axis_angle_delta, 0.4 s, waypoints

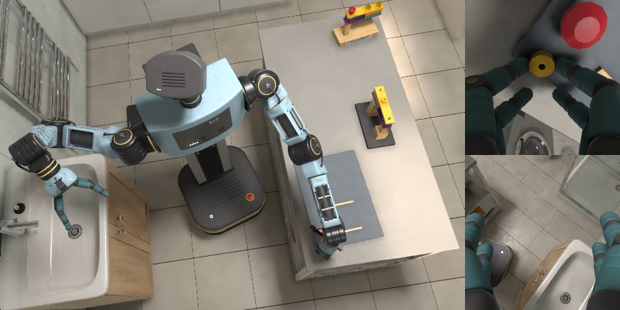R 220 -408 1331, 66 16 -73, 34 -93 10, 112, tips 19 -66 131, 19 66 131, -19 66 131, -19 -66 131. L 595 252 805, 7 3 -100, -43 90 0, 23, tips 19 19 132, 19 -20 131, -19 -19 131, -19 19 131. Base. Camera 668 -76 2379, -35 10 -93, 44 90 -7

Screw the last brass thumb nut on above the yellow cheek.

right position: 0.0 0.0 0.0; rotation: -0.69 -0.72 -0.04 0.1
left position: 0.0 0.0 -0.1; rotation: -0.58 -0.78 0.24 0.1; gripper: 2.3; thumb: 0.0 0.0 -0.1; index: 0.0 -0.1 0.0; middle: 0.0 0.6 0.0; ring: 0.0 -0.6 0.0
base: 0.0 0.0 0.0
